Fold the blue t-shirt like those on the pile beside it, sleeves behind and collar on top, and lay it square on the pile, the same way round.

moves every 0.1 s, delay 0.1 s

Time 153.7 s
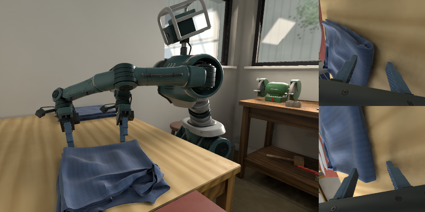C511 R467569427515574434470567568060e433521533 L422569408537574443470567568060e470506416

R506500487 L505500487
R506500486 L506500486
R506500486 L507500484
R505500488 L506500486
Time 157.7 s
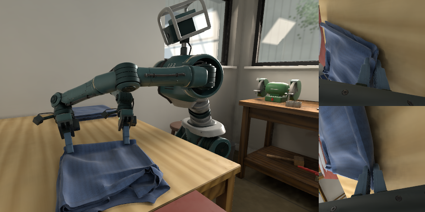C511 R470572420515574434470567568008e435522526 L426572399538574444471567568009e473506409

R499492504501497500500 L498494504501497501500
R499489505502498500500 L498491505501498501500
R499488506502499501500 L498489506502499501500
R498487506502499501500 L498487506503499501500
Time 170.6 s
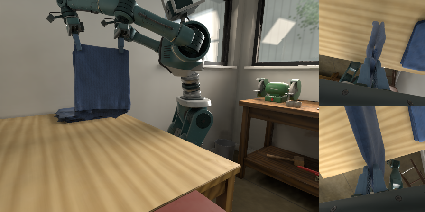C511 R450481498501599485453514587008e447441580 L407481475523597497453514587008e465442455

R500516500e500517500 L500516500e500517501
R500509500 L500509500e500510500
hold
hold
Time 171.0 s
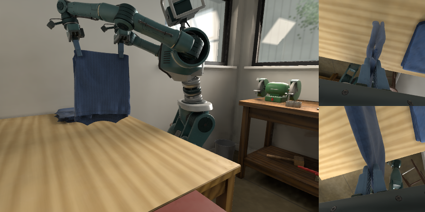C511 R450485498501599485453514587008e447446580 L407485475523597497453514587008e465447455

L500500500
hold
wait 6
R497499504502497501500 L499498500502497501500
R494498508503494502500 L498497500504494501500
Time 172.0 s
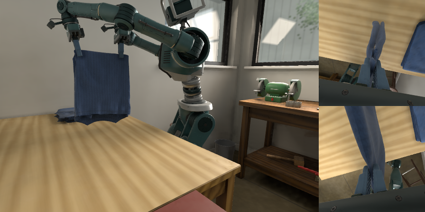C511 R450485498501599485453514587008e447445580 L407485475523597497453514587008e465446455

R493497509504493502500 L498496500505493502500
R492496510505493502500 L498497501505493502500
R490496511505493503500 L497496500505493503500
R489496512505492503500 L497496500505492503500
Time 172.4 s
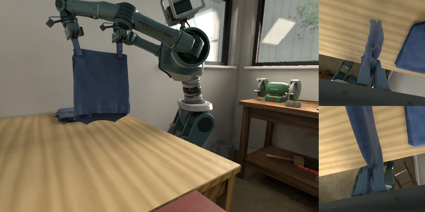C511 R446484502499600491444507582008e447444581 L406484475521598506444507582008e466446451

R488496512506491503500 L496496501506491503500
R486496513506491504500 L496496501506491503500
R485496514506491504500 L495496502506491504500
R484496515506490504500e504491504 L495495502506490505500
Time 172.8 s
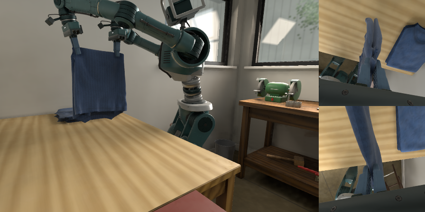C511 R441482507494600499433497575008e448443582 L405482475515598516433498575008e468446447

R483495514507490505500e506487504 L495495502507490505500
R481495514506490505500e506488505 L494495502507490505500
R480496515506489505500e506488506 L493496503507489506500
R478496516507489506500e507487507 L493496504506489506500
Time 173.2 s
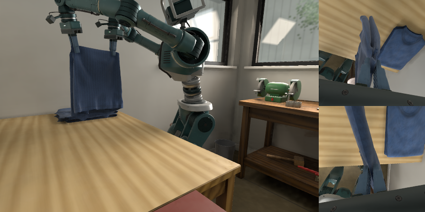C511 R433481514487599506423486563007e450438584 L402480476504596527424486563008e470446440

R477495516507489507500e505490507 L493496505506488507500
R476496516506489507500 L492496505507488507500
R474497517506488507500 L492496505507488507500
R473497517506488508500 L491496506506488508500
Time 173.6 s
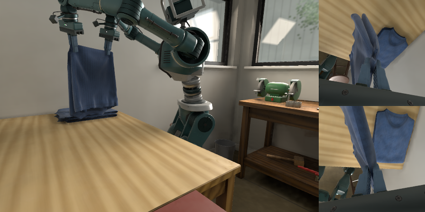C511 R423479521476596513416473547007e451436587 L399479478489593535416473547008e474446433

R471497517505488509500 L490496508505488509500
R470497517505488509500 L489496509505488509500
R467497517505488509500 L488497509505488509500
R465497517505488509500 L486497510505488509500
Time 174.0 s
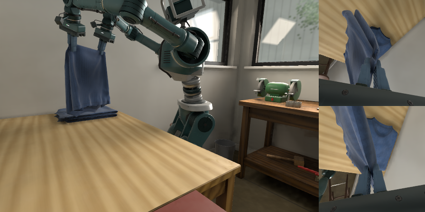C511 R410478528462591514413459529007e451437593 L395477482471588538413459529008e477446429

R463497517504488510500 L485497511504488510500
R462497517504488510500 L483497512503488510500
R462497516503488510500 L483497513502487510500
R461498515502489511500 L482498513502488511500
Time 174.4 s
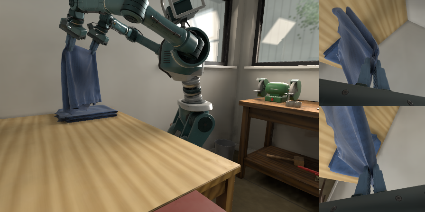C511 R394476535447584511416446510007e451439599 L388476487453581536416446511008e477445429

R461498515502489511500 L482497513502488511500e500489509
R462498513502489510500 L483498512502489510500e498489512
R463499512501489510500 L484498512501489510500e497490513
R464499510500490510500 L484499512500489510500
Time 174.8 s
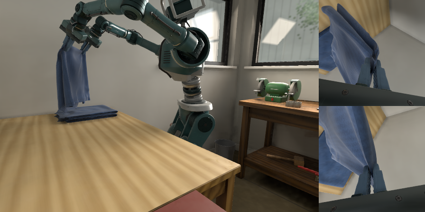C511 R378476541434575504425434495007e451443604 L380476492436571528425434496008e476441434

R465499509500490510500 L484498512500490510500
R467500508499491510500 L486499511500491509500
R468500507499491510500 L486499510500491509500
R470500506498491509500 L486500509499491509500
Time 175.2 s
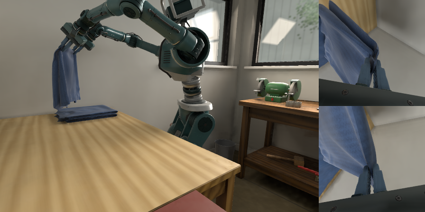C511 R363476544424565493436424486007e450448608 L374476497423562517436425486008e474438441

R471499505498492508500 L486499509498491509500
R472500505498492508500 L486499509498492508500
R473500503498492508500 L487499509499492508500
R474500503498493508500 L487501508498492507500
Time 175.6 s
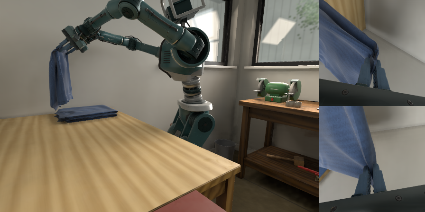C511 R351476547419556482448417480007e448454609 L367476501415552506448417481008e471437450

R475500502497494507500 L488501507498493507500
R476501502497494506500 L488501507498494507500
R478501502498494506500 L488501506498494506500
R480501502498494506500 L489500506498494506500
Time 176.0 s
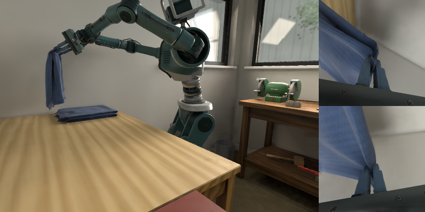C511 R340476547416547472458412479007e446459606 L362476504410544496458412478008e467440459

R481500501497495506500 L490500506497495505500
R482500500497495505500 L490501505497495505500
R483501500498495505500 L491501504498495505500
R484501500498496505500 L492501504498496504500
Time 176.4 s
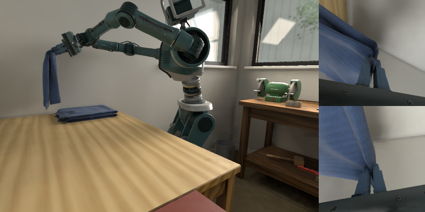C511 R332477548416540464466408479007e444464602 L357477507408537487466408479008e465443467

R486501500498497504500 L492500504498497504500
R488501500498497503500 L493500504498497504500
R492501500
hold
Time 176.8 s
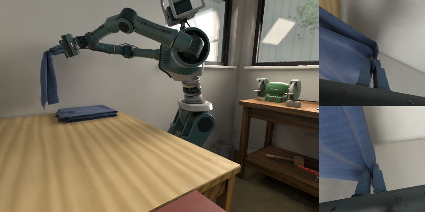C511 R326477548416534458472406480007e443467596 L354477509407532482472406480008e464447473

R500498500500500501500
L500499500
R500500501
hold
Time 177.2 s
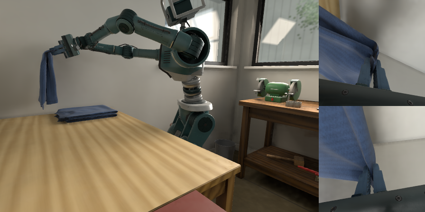C511 R326477548416534458472406480007e443468596 L354477508407532482472406480008e464447473

hold
hold
hold
hold
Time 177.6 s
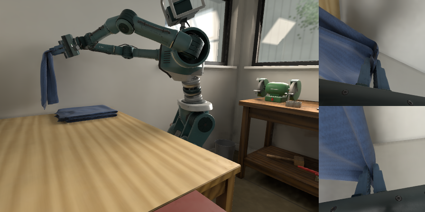C511 R326477548416534458472406480007e443468596 L354477509407532482472406480008e464447473

hold
hold
hold
hold
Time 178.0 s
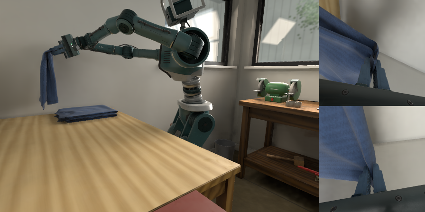C511 R326477548416534458472406480007e443468596 L354477509407532482472406480008e464447473

hold
hold
hold
hold
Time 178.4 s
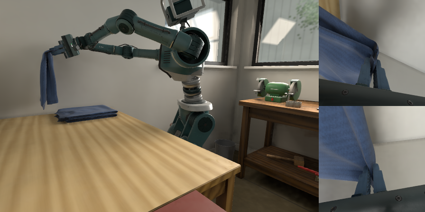C511 R326477548416534458472406480007e443468596 L354477509407532482472406480008e463447473

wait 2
R500502500 L501502499500499500500
R500505500 L501505499
R499508500501500500500 L501508500
R499509500501500499500 L500509500
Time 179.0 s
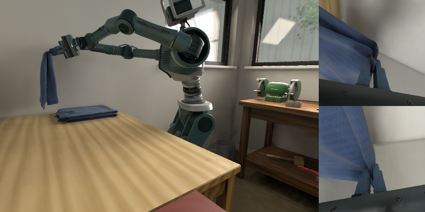C511 R326479548416534458472406480007e443468596 L354478508407532481472406479008e463447473

R500509500 L500509500
R501509501 L501510501
R501510502 L502511501500500499500
R502511502501500499500 L502511501501500499500
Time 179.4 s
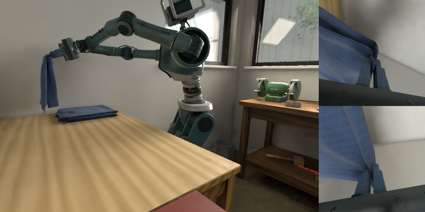C511 R326483548416535458471406479007e443470597 L355483508407532481472406479008e463449473

R503513503 L503512502
R505513504501500499500 L505512504501500499500
R507512506501500499500 L508512506e501498502
R509509506501500499500 L509510507501500499500
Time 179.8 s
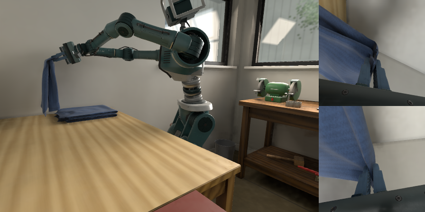C511 R328488549417537459470407478007e443472601 L356488510408534481470407478008e462450473

R511509508501500498500 L511509507501500499500
R512508509501500498500 L512509508502500498500
R512509509502500498500 L512509509502500498500
R512510509 L512509509501500498500
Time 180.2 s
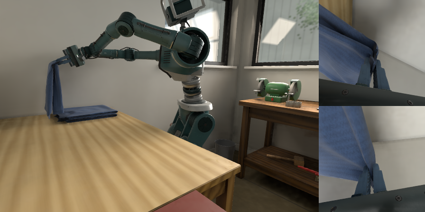C511 R332492552418540459467408477007e446471609 L361492513409537482468408476008e463449473

R512510509501500498500 L513510509501500498500
R512511509501500498500 L513510509502500498500
R513510509502500498500 L513510509
R513511510502500498500 L513511510501499498500
